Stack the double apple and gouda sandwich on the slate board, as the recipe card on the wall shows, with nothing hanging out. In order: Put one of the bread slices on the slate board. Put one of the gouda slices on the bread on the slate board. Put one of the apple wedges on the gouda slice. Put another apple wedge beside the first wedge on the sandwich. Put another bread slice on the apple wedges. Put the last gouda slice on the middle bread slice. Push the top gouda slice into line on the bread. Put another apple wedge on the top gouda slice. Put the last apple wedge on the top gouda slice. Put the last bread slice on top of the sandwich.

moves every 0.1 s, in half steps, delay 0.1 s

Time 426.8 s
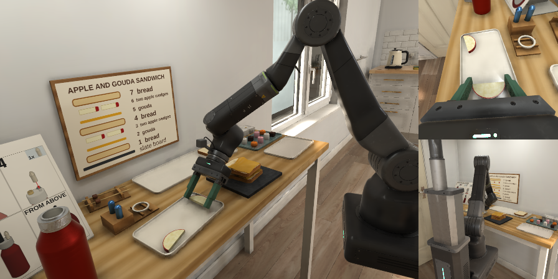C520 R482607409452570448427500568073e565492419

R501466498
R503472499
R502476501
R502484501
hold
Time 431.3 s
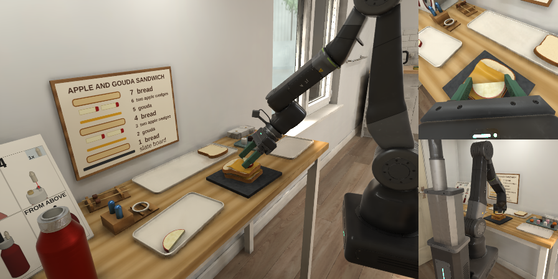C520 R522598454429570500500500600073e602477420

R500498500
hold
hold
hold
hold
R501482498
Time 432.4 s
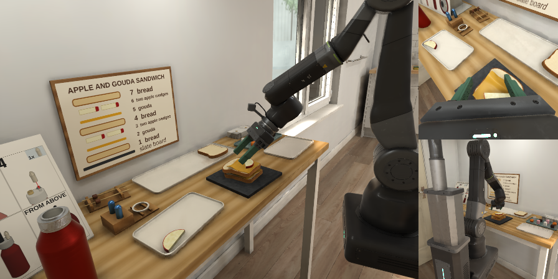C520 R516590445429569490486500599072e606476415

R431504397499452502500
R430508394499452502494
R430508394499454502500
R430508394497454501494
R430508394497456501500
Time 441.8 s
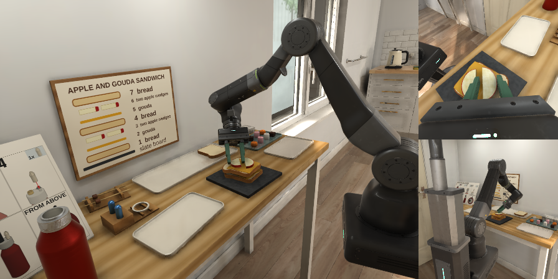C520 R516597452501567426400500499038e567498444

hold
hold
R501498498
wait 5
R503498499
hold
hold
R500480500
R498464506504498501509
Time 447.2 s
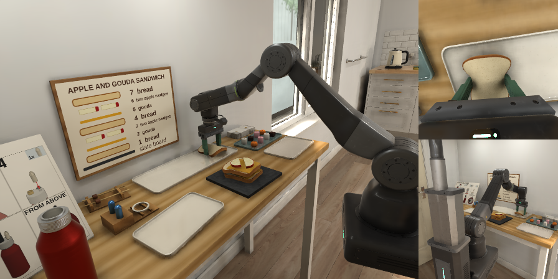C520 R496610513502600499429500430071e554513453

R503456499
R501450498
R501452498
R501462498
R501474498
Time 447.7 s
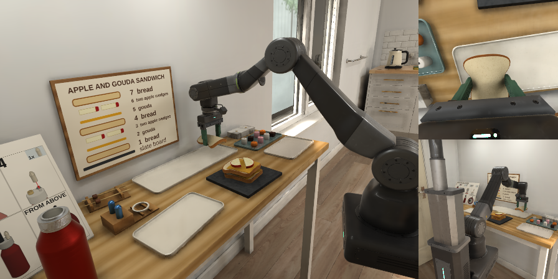C520 R496598513501600499429500430071e557510451

R501484498
hold
hold
hold
hold
R505498493500488500500
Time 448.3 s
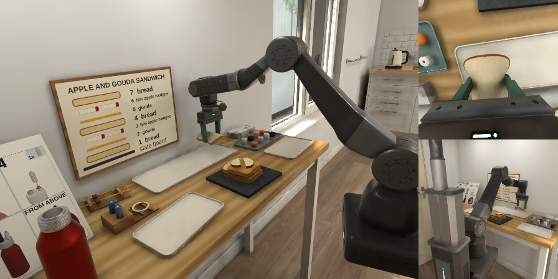C520 R496596513501600499429500430071e557509450

R507496487500474500500
R507494479500458500500
R510494472500442500500
R511492468500434500500
R512490466500430500500
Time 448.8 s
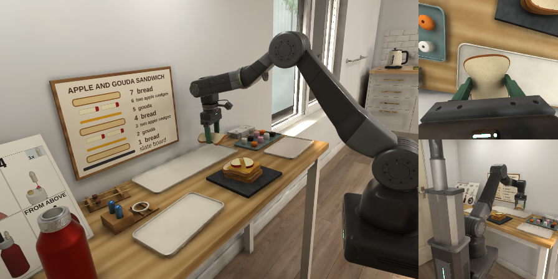C520 R497595508502600499460500408071e559506448

R512492466500430500500
R513492464500430500500
R513492464500428500500
R515492465500428500500
R515492463500430500500
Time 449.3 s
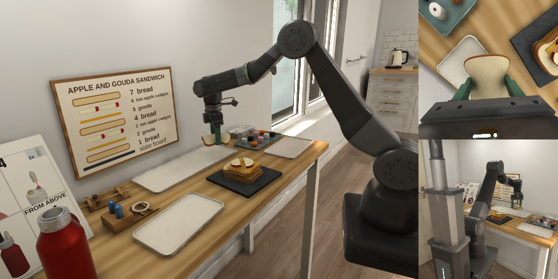C520 R501593498502600501527500404071e563499441

R514492460500430500500
R515490459500430500500
R517492457500430500500
R520492456500428500500
R521492454500428500500
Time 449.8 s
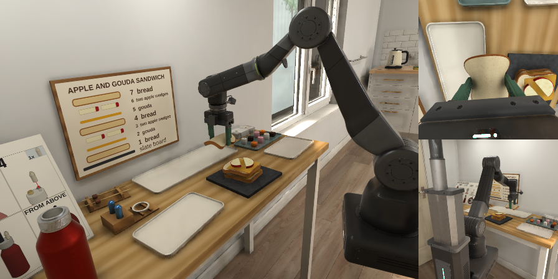C520 R505592487501600502582500443071e568493434

R523492453500430500500
R525492449500430500500
R528492446500430500500
R530492445500430500500
R533492444500428500500
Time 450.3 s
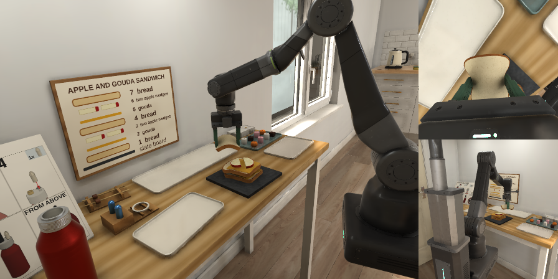C520 R511590473500600502600500508071e577487426

R532494441500428500500
R532496441498432499500
R530498445498436499500
R527502454500444500500
R522508463500454500500
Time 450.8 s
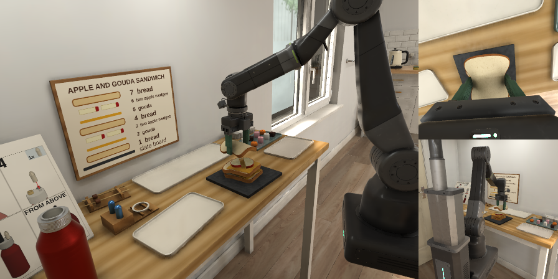C520 R520589458499600501574500567071e587481418

R514518478500474500500
R508528490500490500500
R501526498
R500518500
R503508499
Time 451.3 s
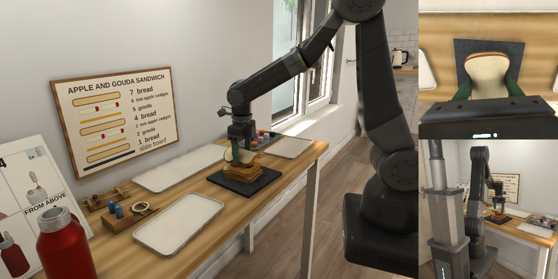C520 R522595454499600501561500579071e587481416

hold
hold
hold
R500498500500500500537
hold
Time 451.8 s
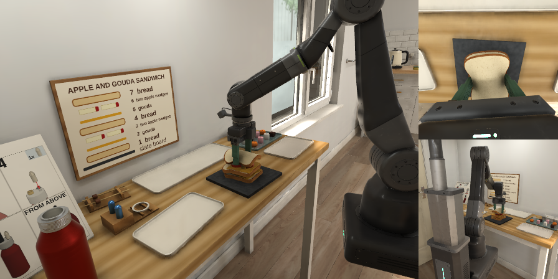C520 R522596454499600501561500579071e587481416

hold
hold
hold
hold
hold
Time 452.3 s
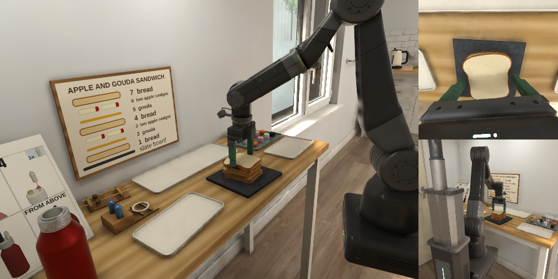C520 R522596454499600501561500579108e587481416

hold
hold
R503480499
R507460498501500503500
R527444489509506512500
R550436478518510521500
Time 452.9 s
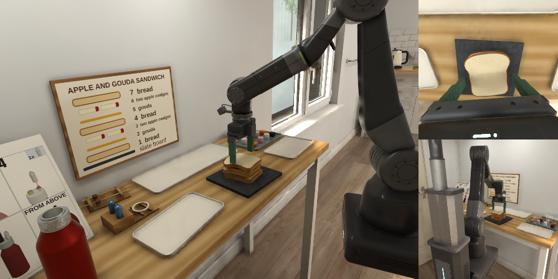C520 R522591454498600502561500579108e590480415

R571436468526514528500
R579444463529516532500
R576454466529516532500
R568462469527514527500
R556470473522512523500
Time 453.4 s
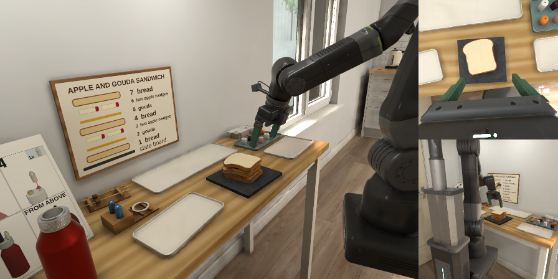C520 R538577446476594524570500571108e630475404

R545476480519510518500
R533484486515506512500
R518490492508504507500
R508494496
R503498499500502500500
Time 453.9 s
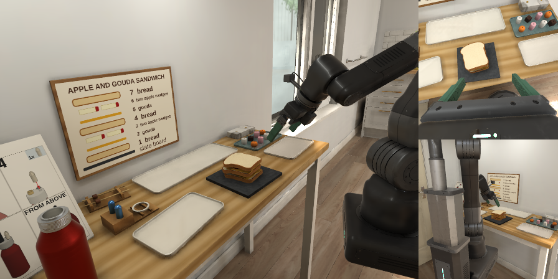C520 R552569440463582544577500564108e653479408

hold
R498502499500500500500
hold
hold
hold
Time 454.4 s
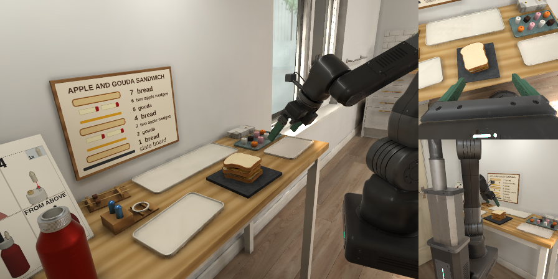C520 R552569440463582544577500564108e654479408

hold
hold
R497500501
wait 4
R500502500
hold
hold
hold
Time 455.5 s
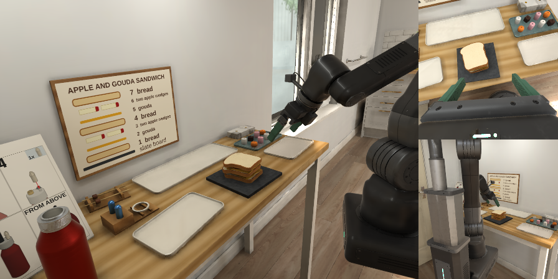C520 R552569440463582544577500564108e653479408

hold
hold
hold
hold
hold
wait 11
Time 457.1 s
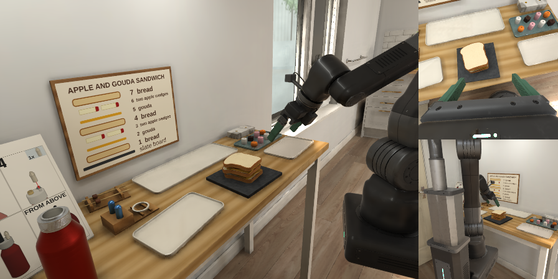C520 R552569440463582544577500564108e653479408

hold
hold
hold
hold
hold
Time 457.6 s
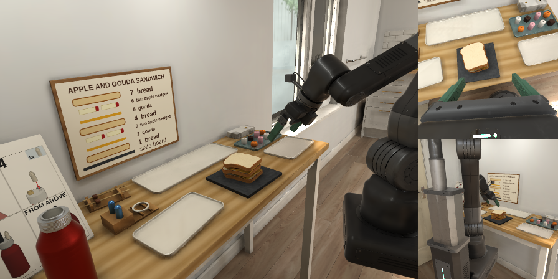C520 R552569440463582544577500564108e653479408

done
